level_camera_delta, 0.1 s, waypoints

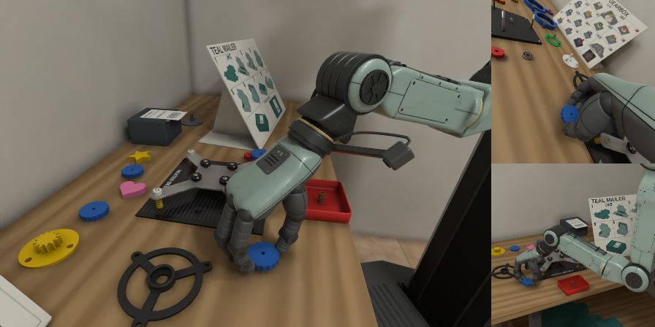R 32 294 273, 0 100 0, -92 0 -40, 39, tips 20 26 148, 30 84 149, 8 84 150, -13 48 74. Camera 317, 1 48 88, 100 -2 0

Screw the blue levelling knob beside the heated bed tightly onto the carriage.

R500455501500460500486t502518496i499492498m500491497r500501496
